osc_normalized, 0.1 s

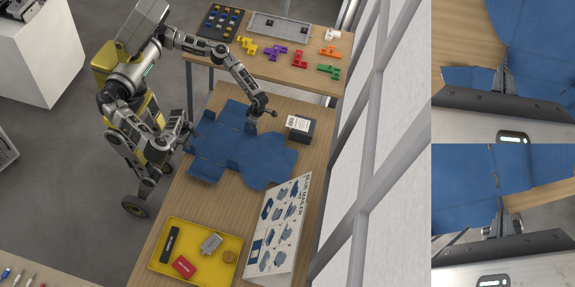R 326 -87 65, 22 -1 -98, -4 -100 1, 2. L 571 141 65, -8 1 -100, -5 -100 -1, 2. Base. Camera 783 -1021 1579, -19 54 -82, 93 36 3

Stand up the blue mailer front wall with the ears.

[0.026, 0.000, 0.008, 0.003, 0.094, -0.005, 0.94, -0.023, 0.006, 0.008, -0.002, -0.100, 0.003, 0.94, 0.000, 0.000, 0.000]
